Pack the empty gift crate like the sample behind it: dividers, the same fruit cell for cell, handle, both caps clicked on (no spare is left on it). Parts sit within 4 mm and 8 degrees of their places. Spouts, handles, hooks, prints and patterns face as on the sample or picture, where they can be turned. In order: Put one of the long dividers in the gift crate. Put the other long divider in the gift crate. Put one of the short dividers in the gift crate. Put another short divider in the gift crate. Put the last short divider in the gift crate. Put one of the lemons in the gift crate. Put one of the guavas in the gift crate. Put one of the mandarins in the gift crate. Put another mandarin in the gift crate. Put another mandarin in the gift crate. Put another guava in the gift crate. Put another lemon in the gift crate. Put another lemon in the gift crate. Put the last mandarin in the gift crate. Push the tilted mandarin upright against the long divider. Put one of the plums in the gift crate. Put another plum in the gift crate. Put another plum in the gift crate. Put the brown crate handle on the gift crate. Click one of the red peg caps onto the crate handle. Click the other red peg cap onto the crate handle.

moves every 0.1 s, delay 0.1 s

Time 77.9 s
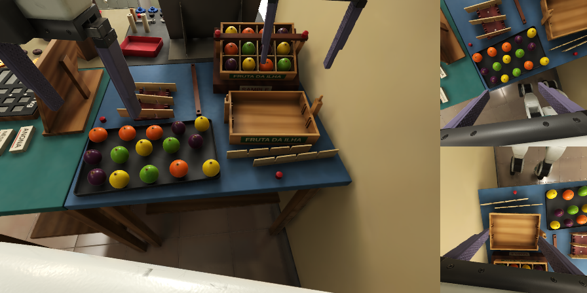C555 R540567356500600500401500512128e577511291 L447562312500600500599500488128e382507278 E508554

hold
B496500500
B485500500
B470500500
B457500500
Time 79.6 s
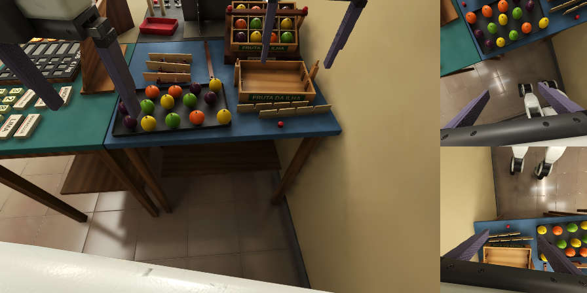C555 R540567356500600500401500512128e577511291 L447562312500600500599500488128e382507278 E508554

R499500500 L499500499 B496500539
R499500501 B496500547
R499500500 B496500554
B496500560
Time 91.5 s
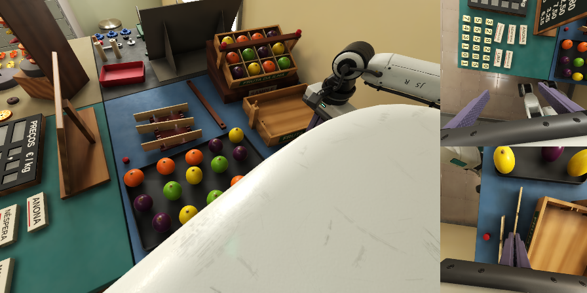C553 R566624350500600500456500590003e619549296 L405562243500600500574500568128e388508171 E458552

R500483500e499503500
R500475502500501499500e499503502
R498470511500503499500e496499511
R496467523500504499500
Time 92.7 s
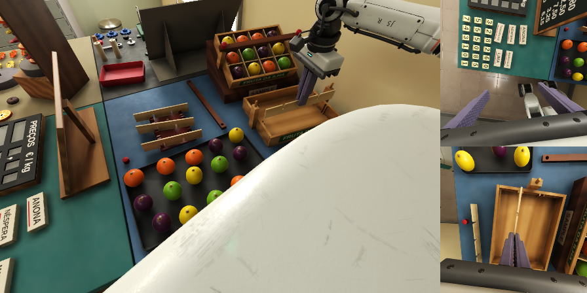C553 R561608376504600500465501594003e607539318 L405562243500600500574500568128e388508171 E458552

hold
hold
hold
R500501500
R500504501
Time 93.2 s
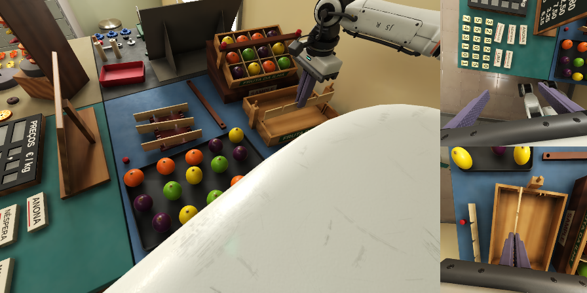C553 R561609376504600501465500594003e607539318 L405562243500600500574500568128e388508171 E458552

R499505501
R499505501
R500506500
R500506500
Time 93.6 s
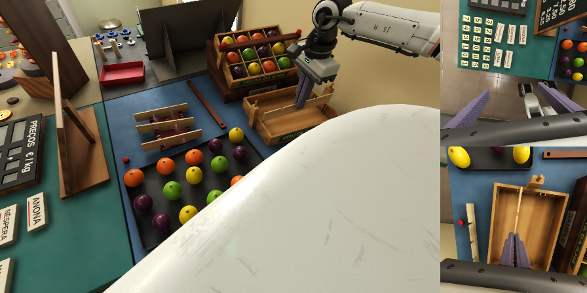C553 R561611377504600501465500594003e607539319 L405562243500600500574500568128e388508171 E458552

R499505499
R498503499
R498503499500500501500
R499504500499500502500
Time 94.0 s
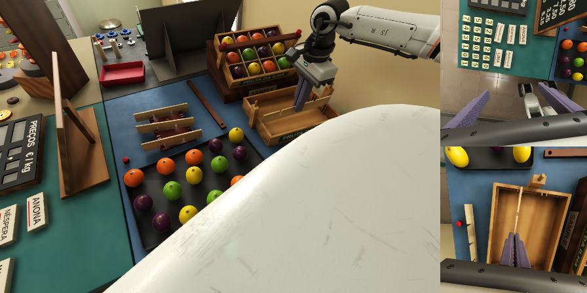C553 R561613377503600501465500594003e607539319 L405562243500600500574500568128e388508171 E458552

R500505500499500502500
R500506500500500502500
R500506500
R500505500500500501500
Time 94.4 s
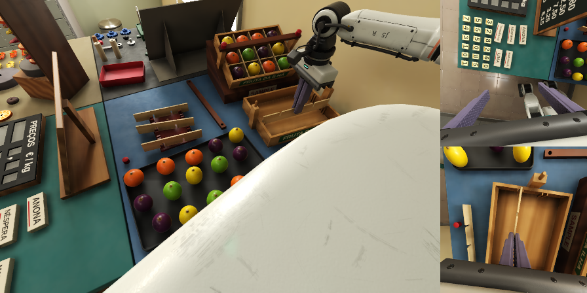C553 R561616377500600500465500594003e607539318 L405562243500600500574500568128e388508171 E458552

R500505500
R500506500
R500506500
R500506500
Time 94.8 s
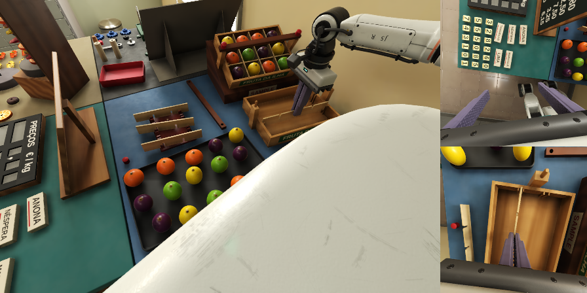C553 R561618377500600500465500594003e607539318 L405562243500600500574500568128e388508171 E458552

R500506500
R500505500
R500505500
R500505500
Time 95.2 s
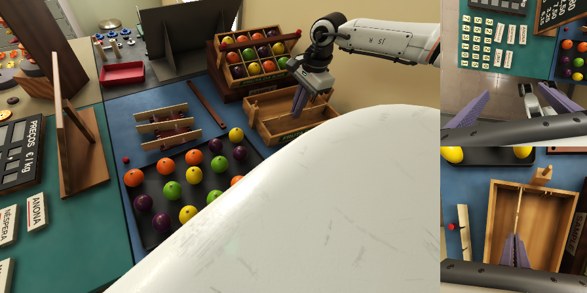C553 R561621377500600500465500594003e607539319 L405562243500600500574500568128e388508171 E458552

R500505500
R500504500
hold
hold
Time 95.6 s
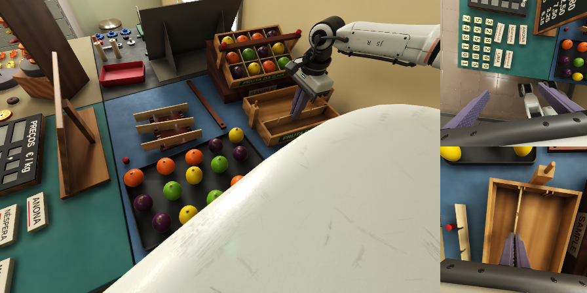C553 R561622377500600500465500594003e607539319 L405562243500600500574500568128e388508171 E458552

R500501500499500500520
hold
hold
hold
hold
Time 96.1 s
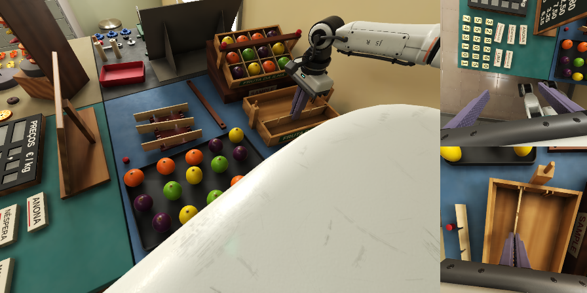C553 R561622377500600499465501594019e606539319 L405562243500600500574500568128e388508171 E458552

hold
R500498500
R500492500
R501482499
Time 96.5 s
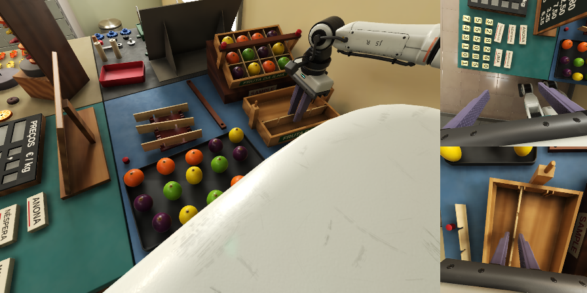C553 R561622376500600499465501594023e607539319 L405562243500600500574500568128e388508171 E458552

R503469497500498500500e505506492
R509465491500496500500
R521477478500496500500
R532493466500495500500
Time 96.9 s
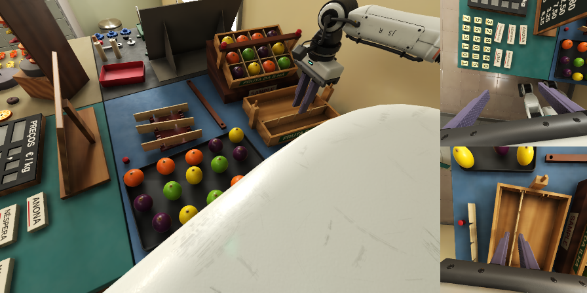C553 R564609374499600500461500592023e612543312 L405562243500600500574500568128e388508171 E458552

R537504462499494499500e522521455
R536511462499494499500e518519454
R532515466499495500500e514514456
R527516472499496500500e509509464
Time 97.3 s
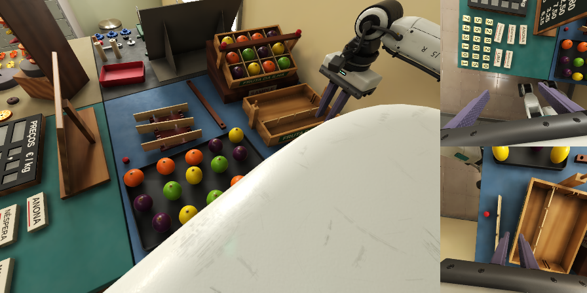C553 R580611357500600500454500589023e620551291 L405562243500600500574500568128e388508171 E458552

R515516484
R505514494
R501507499
hold
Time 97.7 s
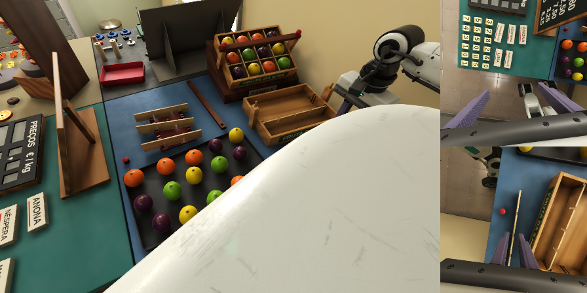C553 R585618351500600499451500587023e622552286 L405562243500600500574500568128e388508171 E458552

hold
R500503501
R500507501
R501511501
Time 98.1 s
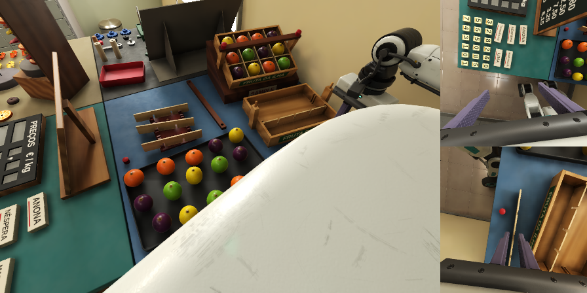C553 R586619351500600499451501587023e622552286 L405562243500600500574500568128e388508171 E458552

R501514501501500499500
R500512500e499504500
R499508500
R500504500
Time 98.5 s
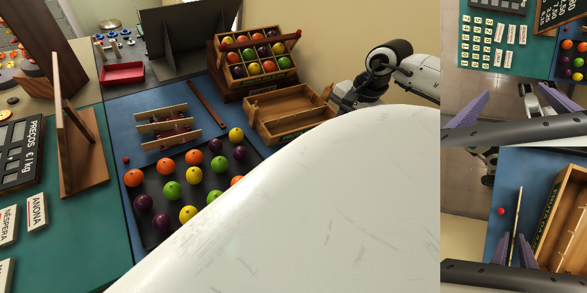C553 R586624352501600500451500587023e622553286 L405562243500600500574500568128e388508171 E458552

hold
hold
hold
R500500500500500500477
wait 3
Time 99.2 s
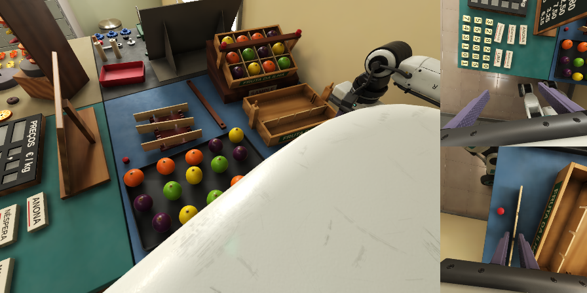C553 R586624352501600500452500587013e622553286 L405562243500600500574500568128e388508171 E458552

hold
hold
R500497500
R500491500
